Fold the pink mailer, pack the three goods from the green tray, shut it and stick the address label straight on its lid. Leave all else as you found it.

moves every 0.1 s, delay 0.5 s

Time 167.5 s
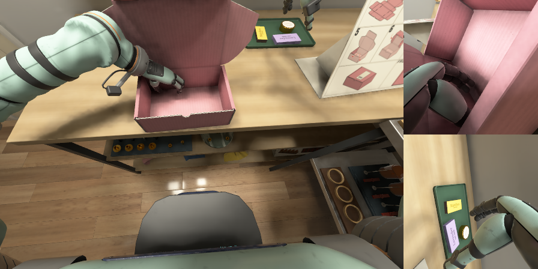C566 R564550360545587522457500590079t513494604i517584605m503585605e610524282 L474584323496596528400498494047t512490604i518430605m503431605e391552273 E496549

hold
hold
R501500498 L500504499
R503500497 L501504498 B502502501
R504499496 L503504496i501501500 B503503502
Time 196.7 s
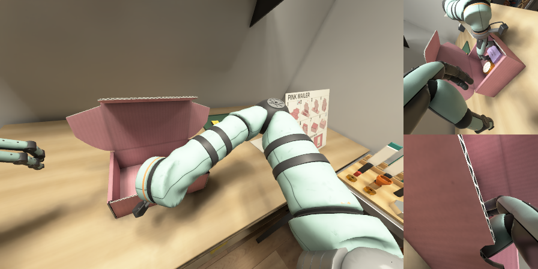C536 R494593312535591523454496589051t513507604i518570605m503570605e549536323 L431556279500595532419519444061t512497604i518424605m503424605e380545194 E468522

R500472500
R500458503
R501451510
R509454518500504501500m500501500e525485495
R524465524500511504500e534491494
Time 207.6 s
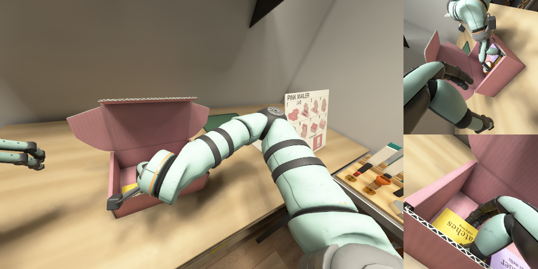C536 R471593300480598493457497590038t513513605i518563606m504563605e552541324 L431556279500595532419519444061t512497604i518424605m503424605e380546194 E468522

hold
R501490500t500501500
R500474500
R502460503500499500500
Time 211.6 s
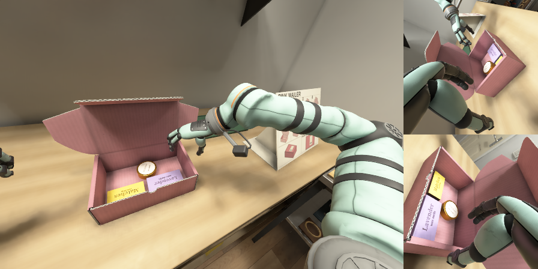C536 R498567316490597520401490500063t513502605i518577606m503577605e598533306 L422556273499595533421519442061t512497604i518424605m503424605e379545184 E468522

L485499488500499500500 B499488493
L487499490500499500500 B499489493
L490499491500499500500 B499491494
L493498493500499500500 B499493496
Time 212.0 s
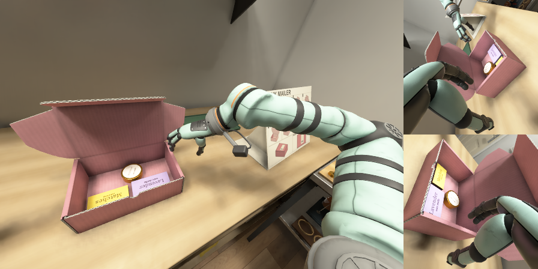C536 R498567316490597520401490500063t513502605i518577606m503577605e598533307 L414556268499595533423520440061t512497604i518424605m503424605e379543175 E468522

L496499495 B499496498
L498499497
hold
hold
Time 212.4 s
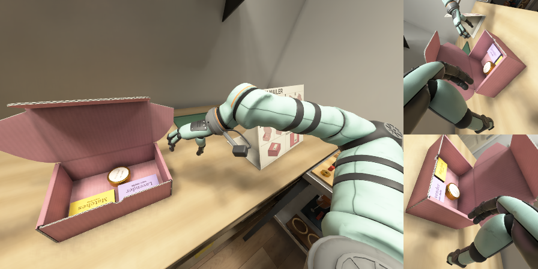C536 R498567316490597520401490500063t513502605i518577606m503577605e598533307 L408556263498595532424519438061t512497604i518424605m503424605e382540168 E468522

hold
hold
L501499499
R501497499
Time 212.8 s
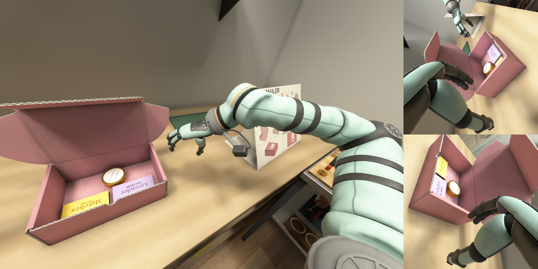C536 R498567316490597520401490500063t513502605i518577606m503577605e599533307 L406556262497595532424519438061t512497604i518424605m503424605e383539166 E468522

R501493499e499499502 L500500499e500500502
R501489499e499496501 Le499497501
R501487498e499493501 Le500496501
R501485498e498491501 Le500495501
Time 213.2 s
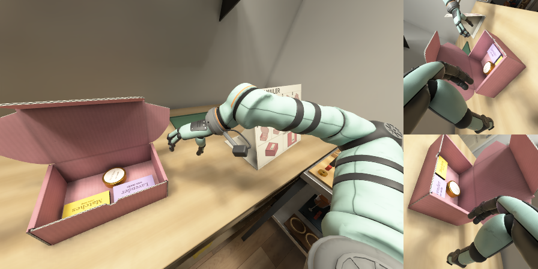C536 R498567316490597520401490500063t513502605i518577606m503577605e599533307 L406556262497595532424519438061t512497604i518424605m503424605e383539166 E468522

R501483499501500500500e498489500 Le500494500
R501481499e498488500 Le500493500
R500481499e498487500 Le501493500
R501479500e498484499 L501500499e501493500
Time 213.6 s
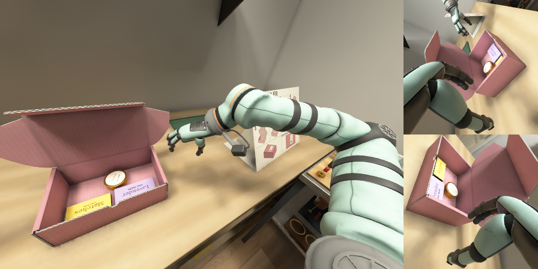C535 R497567318490597520401490500063t513502605i518577606m503577605e598536308 L405560264497595532424519438061t512497604i518424605m503424605e382542167 E468522

R501479499e498486499 Le502494500
R501479499e498485499 L500499499e502492500
R500479499e498484498 Le503491500
R500481500e498484498 L501499499e503492501
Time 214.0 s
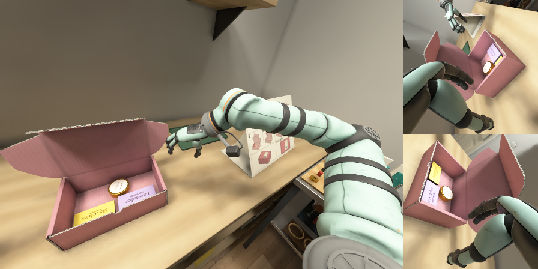C533 R494569322490597521401490500063t513502605i518577606m503577605e594540313 L402569268497595532424519437061t512497604i518424605m503424605e380548170 E468522

R500483500e498484498 Le503492501
R501485500e498487498 L501498499e503493501
R501487500e498491499 Le502495501
R500489500e498493500 Le501497501
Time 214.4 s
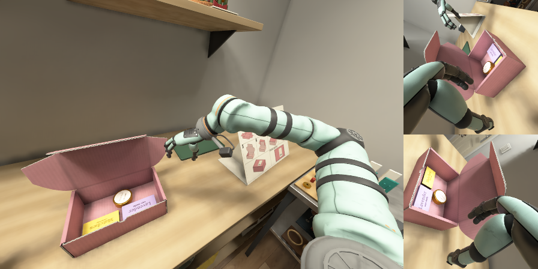C531 R490572328490597521401490499063t513502605i518577606m503577605e590544318 L399581273497595532425519437061t512497604i518424605m503424605e378555175 E468522

R500492500499500500500e498496500 L500498499e501498501
Le501498501
hold
hold
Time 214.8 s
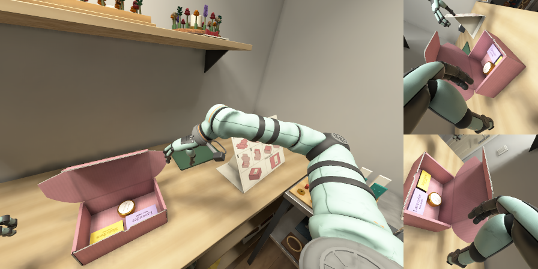C529 R487576334490597521401490499063t513502605i518577606m503577605e586548323 L395592278497595532425519437061t512497604i518424605m503424605e376562179 E468522

hold
hold
E501500
E514507
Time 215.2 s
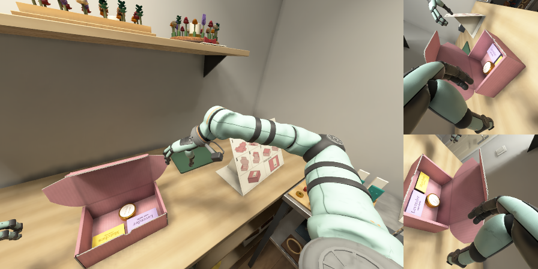C528 R486577335490598520401490499063t513502605i518577606m503577605e585549324 L394595280497595532425519437061t512497604i518424605m503424605e376564180 E468522

E541523
E575542
E601557
E613563
E605558
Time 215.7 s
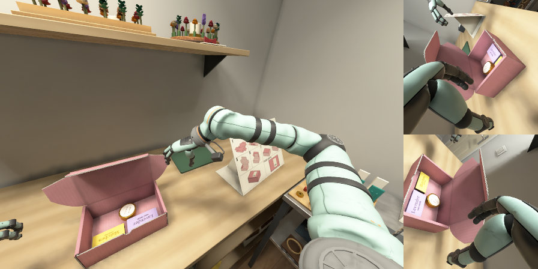C528 R486577335490597520401490499063t513502605i518577606m503577605e585549323 L395595280497595532425519437061t512497604i518424605m503424605e376564181 E468522

E580544
hold
hold
hold
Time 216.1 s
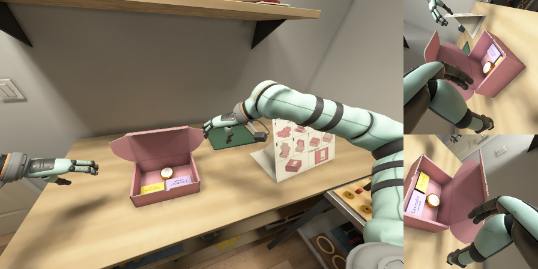C540 R521572335497597522405490531063t513502605i518577606m503577605e612544293 L417590312507595531409519464061t512497604i518424605m503424605e368559223 E487533

hold
hold
hold
hold
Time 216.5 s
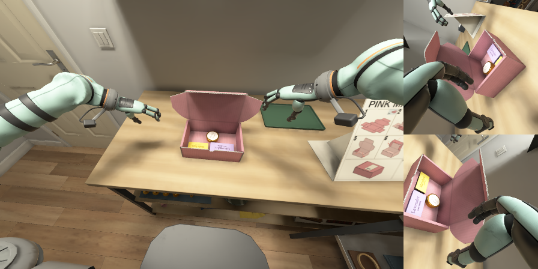C550 R556568325504597522420490559063t513502605i518577606m503577605e628539256 L449586336517595527402519495061t512497604i518424605m503424605e375555268 E506543

R504499506505489500500 L504491507504508499500
R508499514509477500500 L508484515507516498500
R510500518510473500500 L510482519508518498500
R509499518510473500500 L511482519509518499500
R507498517511473500500 L511482518509517498500
R506498517511473500500 L510481517509517498500
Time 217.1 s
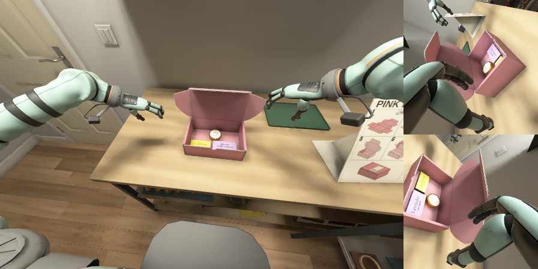C551 R557567324504597522421490560063t513502605i518577606m503577605e628539254 L451586336517595527402519496061t512497604i518424605m503424605e375554269 E506544

R505498518511474500500 L510481517509518498500
R504497518511474500500 L511482518509518498500
R504497519511473499500 L513483517508517499500
R501499519510475499500 L514486515508515499500
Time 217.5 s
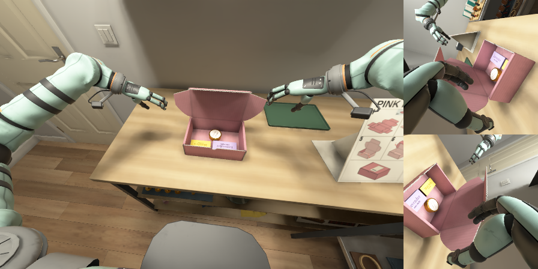C551 R560567332493593535405483525063t513502605i518577606m503577605e628547257 L455579345528591532405520524061t512497604i518423605m503424605e382559280 E506544

R491508517507482500500 L518499511506509499500
R482516514504489499500 L521511506503504500500
R486511507503495499500 L513508501501501500500
R495502501 L504502499
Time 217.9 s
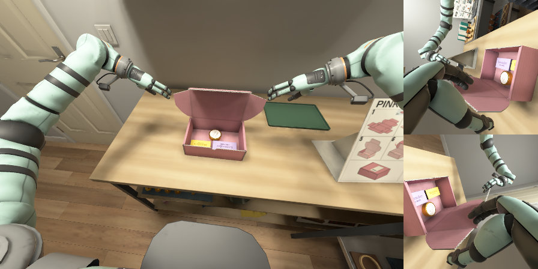C551 R562567341475587543403482481063t513502605i518577606m503577605e622555266 L460571353540585534417518552061t512497604i518423605m503424605e393559291 E506544

hold
hold
hold
hold
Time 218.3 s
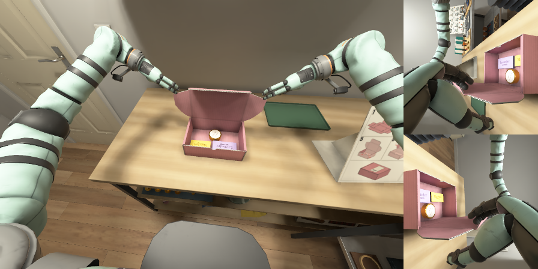C551 R558570349462582543414485452063t513502605i518577606m503577605e612559277 L468571359546582534426514566061t512497604i518423605m503424605e403559298 E506544

hold
R500498500 L500498499
hold
hold
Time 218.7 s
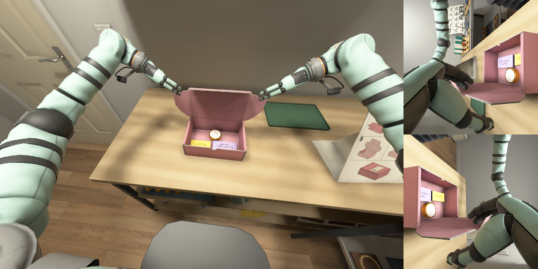C551 R557571349462581544414486451063t513502605i518577606m503577605e611559278 L469571359546582534426514566061t512497604i518423605m503424605e404559299 E506544

hold
R490509503500499500500 L511509500
R480519507 L521519502
R479519507500503500500 L521519502500497500500
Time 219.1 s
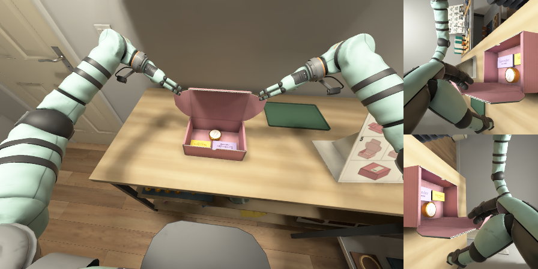C551 R557571350462581544414486451063t513502605i518577606m503577605e611559278 L469571359546582534426514566061t512497604i518423605m503424605e404559299 E506544

R484514505500508500500 L516514500500492500500
R489508500500512500500 L511509497500487500500
R492504497500515499500 L507504495500485500500e489505493
R495501496500517499500 L504501494500484501500
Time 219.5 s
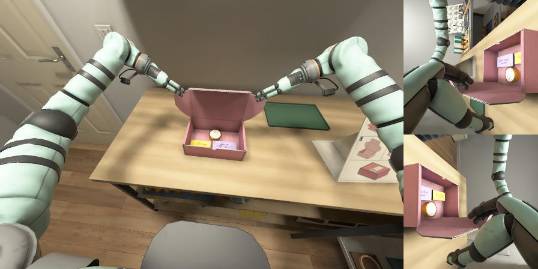C551 R554574351461581543414486450063t513502605i518577606m503577605e610560279 L472575360546582534426514566061t512497604i518423605m503424605e405560300 E506544

R496501495500517499500m500499500 L503499494500483502500
R495500495500517498500t500507500i500497500m500497500 L503499494501483502500t501500500
R494499495501517498500t501513500i500493500m499495500 L504499494502484502500
R493499494503516498500t501516500i500491500m499495500 L505499493504484501500
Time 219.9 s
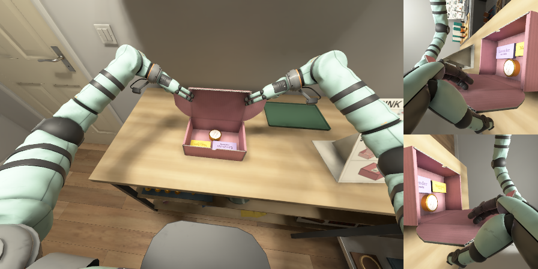C551 R547581353468582548408486463063t513502605i518577606m504577605e608565279 L479581360541582540417514554061t512497604i518423605m503424605e407566298 E506544

R492499494504516497500t501509500i500496500m499497500 L506498493505484501500
R491498495505516497500t501507500i500496500m500494500 L508498492505484502500
R489498495505516497500t501504500m500494500 L510498492505484502500t502497501
R487498495505516497500t501502500m500496500 L512498492506485501500
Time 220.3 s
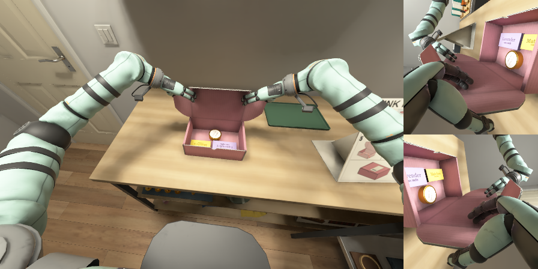C551 R546581352484583554401489488061t512503604i518575606m504576605e613565275 L480581359526583550406511532063t512499604i518423605m504423605e400565295 E506544

R484497496505516498500t501500500i500500499 L514497493506485500500t502496501m499499500
R481498498505515499500t501492500i500505500m500505500 L517498493504485500500
R479499499504514499500t501487500i500510500m500509500 L520500493503486500500m500499500
R477501499502512499500t501487499 L523501493502488501500t501496500
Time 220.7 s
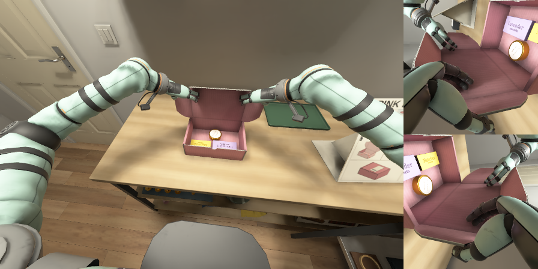C551 R543581350502579561401493512044t512513605i518568606m504570605e616563272 L482581356511579560401507508064t512500604i518423605m504424605e397563293 E506544

R480501500500509499500t501491499 L520501495501492501500t500497500
R505498499499498499500m499504500 L494498501500502500500
R532493497498487500500m499504500 L467494506498513500500
R541489494495483502500t501501501m500502501 L459489505494517499500
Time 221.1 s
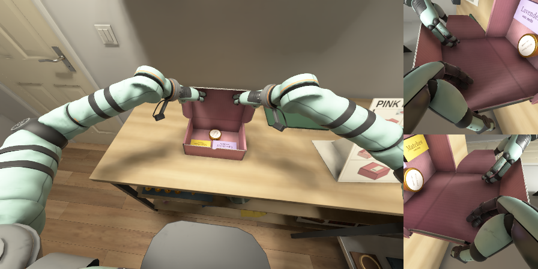C551 R537580349518575564406493534050t512508605i518570605m504570605e612564276 L489580354496575566401507487063t513499605i518423605m503423605e400563296 E506544

R539484494491485505500t500502501i500501500m500501500 L462484504490515498500t500502500i500499500m500499500
R533478498485494509500t500504501 L468478506484506496500
R528473502479504511500t499502500i500502500m500501500 L473473509477496494500t500504500i500498500m500499500
R524470503477510513500 L477471509474490493500m500498500
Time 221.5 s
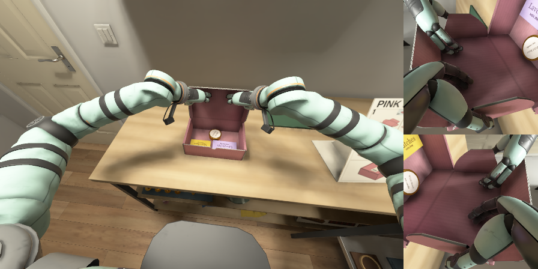C551 R535581348521575563407494537068t513497604i518577605m503576605e608565279 L490581353494575566402506484061t513497605i518423605m503423605e405564298 E506544

R520471503477513514500i500502500m500502500 L481472508474487493500t500503500i500498500
R515479503478515516500 L487479507475485491500
R509489504481516517500 L493489507478484488500
R503500507485517519500 L499500507481482485500
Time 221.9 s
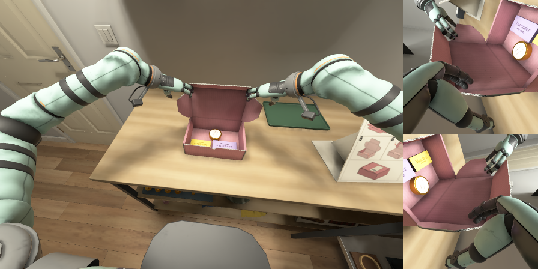C551 R550574347504586551404490525067t513499605i518577606m503578605e619556270 L475574355507586551401510496063t513498605i518423605m503422605e392555292 E506544

R498507509488519520500 L504507508483481484500
R495510510489519521500 L507510508484481483500
R493511509490518519500 L510511506485482484500
R487515503493513513500 L514516500490488489500
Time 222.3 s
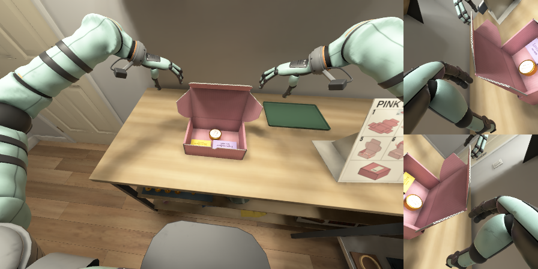C551 R557564348490598519415482549068t512499604i518580606m503580605e619547270 L468564357514598516406518471068t513501605i518421605m503421605e394546292 E506544

R483518498497507507500 L516519495495494494500
R488512498 L511511494
L504502497500499499500
L500499499
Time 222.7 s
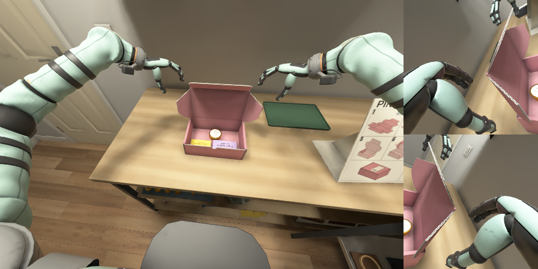C551 R555568352464593506439472575068t512499604i518580606m503580605e619550270 L471568361536593498425528440068t513501605i518421605m503421605e394549292 E506544

R500499498
Rt500502500i500498500m500497500 L501499498i500501500
R498503500500497500500t500505501m500499500 L507504496500501501500t500496501i500504501m500502500
R495507501500495500500t501512501i500494501m500496500 L513508495t500499500i500501500m500501500
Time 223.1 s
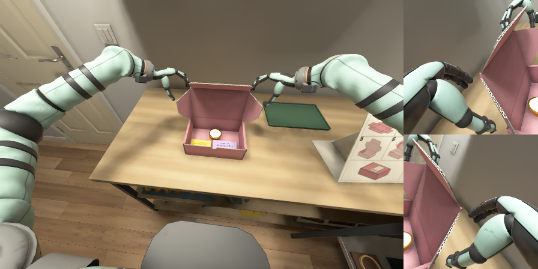C551 R550574352456590505450471581068t512499604i518580606m503580605e619554270 L476574360544589494433529432068t513501605i518421605m503421605e394554292 E506544

R488506500t500503500i500499500m500499500e493503509 L517506494
R481503499t500497500e493499509 L519502494
R478501498i500502499m500501500 L518500494i500499500
R477500498t500495500i500502500 L518500493i500500501
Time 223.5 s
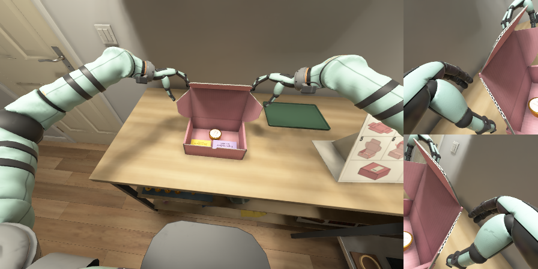C551 R550574352456590505449471581066t512500604i518579606m503579605e619554270 L477574360545589495433529431068t513501605i518421605m503421605e394554292 E506544

R477500498500501500500i500501500m500501500 L519500493t500498500i500500501
R478500497 L518500494500501500500i500501500
R486500498500501500500t501501500 L511500496t501497500
Lt501496500
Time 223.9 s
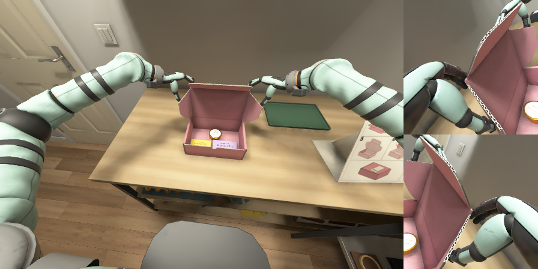C551 R543577352456590503446471579061t512503605i518577606m503577605e617555272 L484577358544590494433528432067t512501605i518422605m503422605e396555294 E506544

Rt503502500 L501499499
Rt503503500 Lt502496501
hold
R499500498t503501500i500499500m500499500 L500500498501500500500t501496501
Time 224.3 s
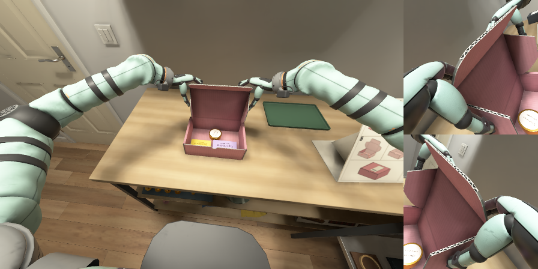C551 R534578352456590503446471579067t511498605i518578606m503578605e613555277 L492578356544590493432528432067t512502604i518422606m503422605e400555297 E506544

R499505491502500500500t502507501i500498500m500498500 L499506491502500499500t501492501i500503500m500502500
R498512484503500500500t502513501i500494500m500496500 L498512485503501499500t501487500i500506500m500504500
R498515481503500501500t502520500i500489500m500494499 L498515482503501499500t501481499i500511500m500506499
R498516482504500500500t502525498i500485500m500492499 L498516481504500499500t502475497i500515500m500508499
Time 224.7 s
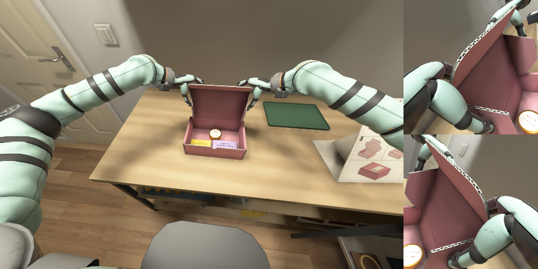C551 R534578352456590503447472580067t511499604i518578606m503578605e613555277 L492578356544590493432528432066t512501604i518422605m503422605e401555297 E506544

R498517483505500498500t500515499i500489500m500496500 L498517483505500500500t500485499i500510500m500504500
R497518483505500496500t500507499i500492499m500495500 L498518484506501503500t500495500i500507500m500503501
R497519484505500492500t499496500i500500499m500501500 L498519485507500507500t499505500i500499500m500498500
R498520487505500488500t500497500i501500500m500499500 L499519486508500510500t499503500i500500499m500501500
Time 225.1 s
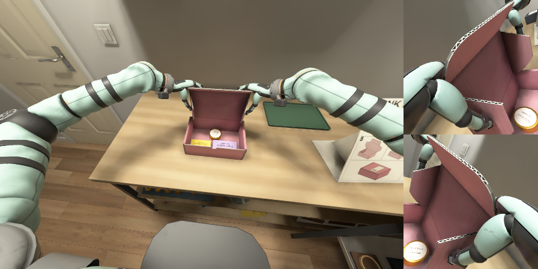C551 R534582348456590506447469579058t512505605i518575605m503575605e615556274 L492582352544590496431531434056t513494605i518425605m503424605e398557295 E506544

R499518490504498485500t500497500i500501500m500501500 L499517490507503513500t500502500i500499500m500500499
R500515492501496484500t500499500i500500501m500501500 L499515493505505515500t500501500i500501500m500499500
R500511496499497489500t501499501i500498501m500503500 L501510497502503511500t501501500i500503501m500498500
Rt501496501i501497501m500505500 L503507500499501506500t501504500i501503501m500495500
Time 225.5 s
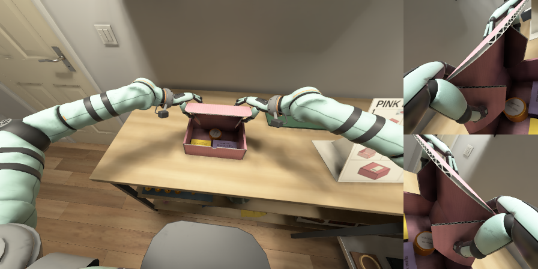C551 R533589341460591513446465576038t514518604i517567605m504569605e619560270 L491589345542591504431535437038t514481604i517432606m503430605e394560292 E506544

Rt502494501i502498501m500506500 Lt502506500i502502501m500493500
Rt502495500i502496501m501506500 L503505501t502506501m500493500
Rt503496500m500502500 Li502505502m500498500
Ri503493502m500499500 Lm500502500
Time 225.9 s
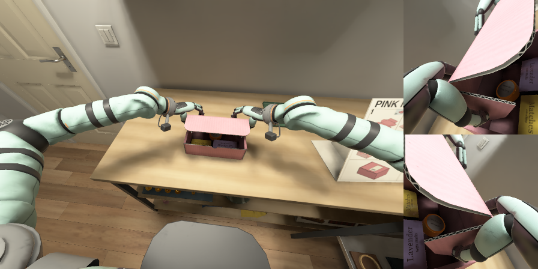C551 R534595338477596518437471572051t512511604i516578605m503572605e619561271 L490595342527595513423530443051t512488604i516422604m503428605e394561292 E506544

Rt501502500i502495501m500498501 Li503508502m500503500
Rt500508500i502493501m500497501 Lt500495500i502506501m500501500
Lt500491500i501507501m500501501
L502497501
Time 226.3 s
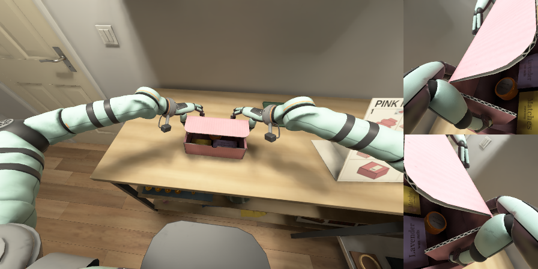C551 R534596338478596518437472572063t512504605i516581605m504578605e619561271 L489596342526596513423529444064t513496604i516419604m503421605e394561292 E506544

L495479504497499504500t501494500
Rt500503500 L492462502496494505500e498467503
Rt500501500i501494501 L498460489494486506500t501504500i501502500m500501500e504462506
Rt500499500i500496501m500501500 L507465477492478508500t501506500e514464512
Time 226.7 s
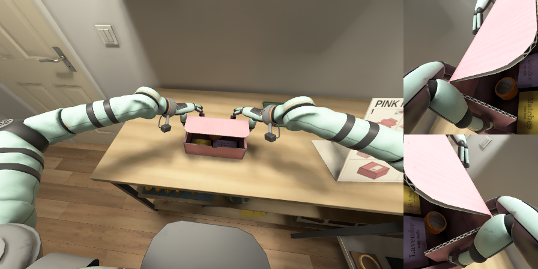C551 R534596338478596518437472572062t512505605i516581605m503576605e619561271 L489596342526596513423529443064t513497605i516418605m503423605e394560292 E506544

Rt501498501 L514468471491473509500t502506500
Rt501498500i500498500 L518470470491472509500
L521473473492473508500t510496501
Rt502503500i500497500 L522480477493476507500t514492502
